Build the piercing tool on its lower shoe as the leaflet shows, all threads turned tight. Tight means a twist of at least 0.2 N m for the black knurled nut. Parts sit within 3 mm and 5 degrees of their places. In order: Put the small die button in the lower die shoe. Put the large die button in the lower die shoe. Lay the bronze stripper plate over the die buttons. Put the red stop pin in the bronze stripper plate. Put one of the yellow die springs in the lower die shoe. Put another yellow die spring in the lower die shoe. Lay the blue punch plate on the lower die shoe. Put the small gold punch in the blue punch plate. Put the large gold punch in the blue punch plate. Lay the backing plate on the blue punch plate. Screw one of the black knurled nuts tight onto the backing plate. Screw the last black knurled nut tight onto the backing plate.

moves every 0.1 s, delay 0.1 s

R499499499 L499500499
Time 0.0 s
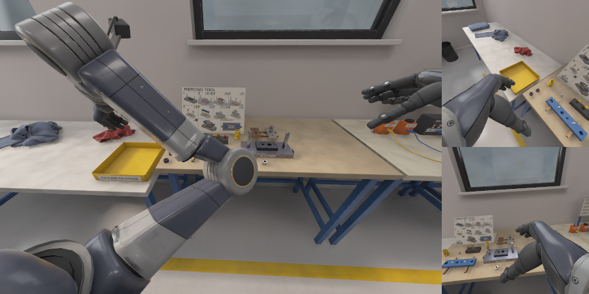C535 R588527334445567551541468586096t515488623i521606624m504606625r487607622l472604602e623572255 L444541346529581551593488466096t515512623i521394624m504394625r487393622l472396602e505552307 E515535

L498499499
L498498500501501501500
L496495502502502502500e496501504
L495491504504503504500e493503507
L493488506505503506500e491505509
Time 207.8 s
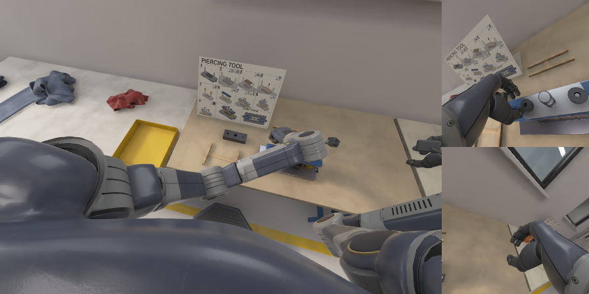C562 R635589294524594524565466568027t515526624i524568625m506568626r491540566l479539560e584621246 L563636328500600500505500400027t515474624i524432625m506432625r490460566l479461560e493613281 E514562

hold
hold
hold
L500499483
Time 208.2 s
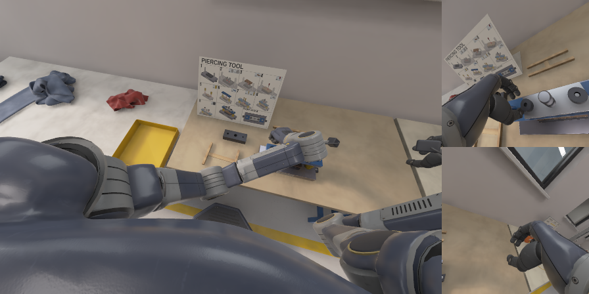C562 R635590294524594524565466568027t515526624i524568625m506568626r491540566l479539560e584621246 L563637327500600500505500400027t515474624i524432625m506432625r490460566l479461560e493613281 E514562

L503499470
L511499477
L518499492
L525499497i500508499
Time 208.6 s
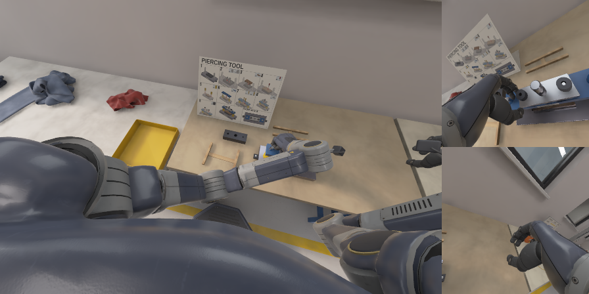C562 R636589294524594524565466568027t515526624i524568625m506568626r491540566l479539560e584621246 L566636320500600500506500400031t515474624i524424626m506432625r490460566l479461560e496611278 E514562

L525500500i499511499
L513500508i499508499m501506499
L493499517i500501500m500509498
L474499518i500498500m500504499
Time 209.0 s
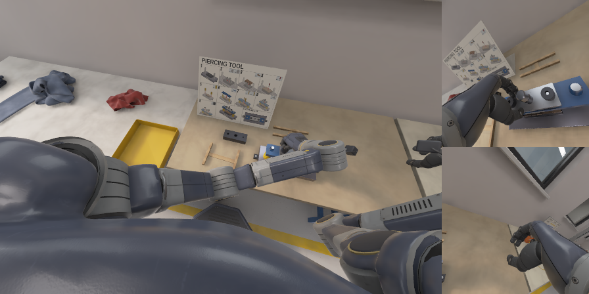C562 R635590294524594524565466568027t515526624i524568625m506568626r491540566l479539560e583621246 L573637323500600500506500400026t515474624i523435625m507431625r490460566l479461560e499608280 E514562

L466499509m500501500
L476500491m500499500
L493500476t495492499
L510500479t499497500m500499500
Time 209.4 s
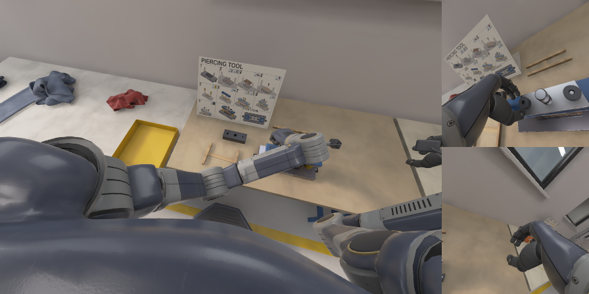C562 R635589295524594524565466568027t515526624i524568625m506568626r491540566l479539560e584621246 L564636323501600500505499400028t515476624i523433625m506433625r490460566l479461560e493613278 E514562

L520500492t500499500
L527499497
L525500499i501509499
L512500507i500507499
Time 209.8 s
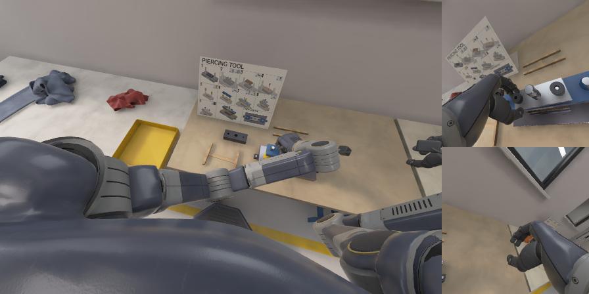C562 R636589294524594524565466568027t515526624i524568625m506568626r491540566l479539560e584621246 L571636320500600500506500400031t515474624i523431625m506425627r490460566l479461560e500608278 E514562

L493499517i500501500m500508498
L475499518
L467499509m500501500
L476500491i500499500m500499500
